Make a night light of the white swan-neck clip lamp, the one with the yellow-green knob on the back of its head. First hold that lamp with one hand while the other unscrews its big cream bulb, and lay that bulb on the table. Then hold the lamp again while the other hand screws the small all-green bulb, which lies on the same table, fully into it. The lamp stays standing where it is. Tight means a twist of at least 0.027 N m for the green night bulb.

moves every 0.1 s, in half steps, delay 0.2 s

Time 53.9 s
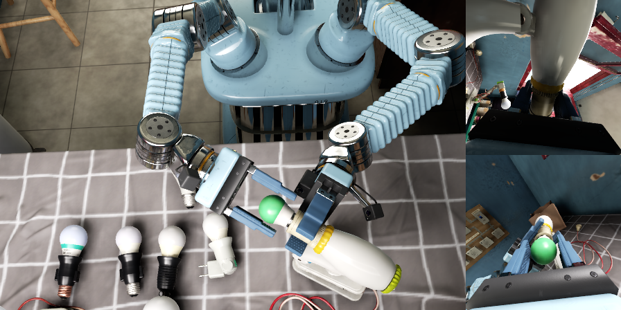C564 R500686314585515449447527420054e451701420 L505685303456466417530407522042e584721409

R498496502401482561500
R501496504401482561500
R501498504401482561500
R500496502400482559500
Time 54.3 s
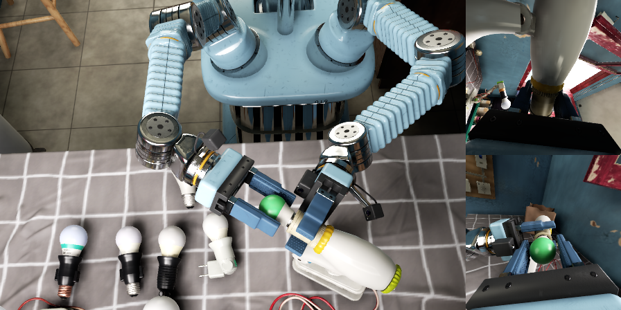C564 R500686314585515449461451422054e450701421 L505685303456466417530407522042e584721409

R500496502398482559500
R500498502401482561500
R501498504401484561500e504502497
R501498504401484561500
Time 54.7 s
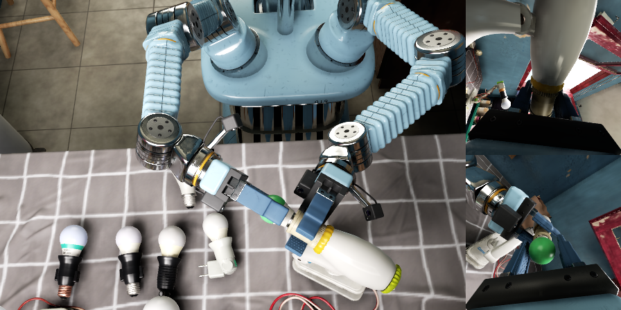C564 R500686314585514449499404472054e449701420 L505685303456466417530407522042e584721410

R501496504401482561500
R500496502399482561500
R500496502401482561500
R499498504401484561500
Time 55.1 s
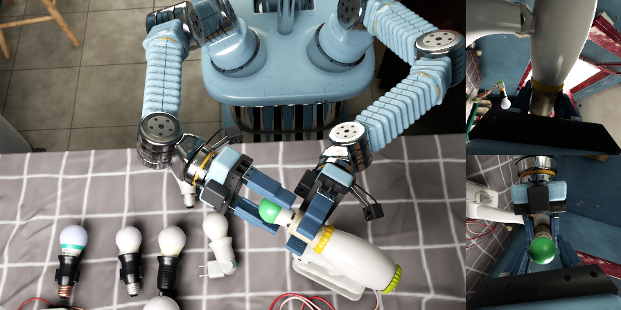C564 R500685314585515449538416539054e449701421 L505685303456466417530407522042e584721409

R499496504401484561500
R500496502399482561500
R500496502401482561500
R500498502401482561500
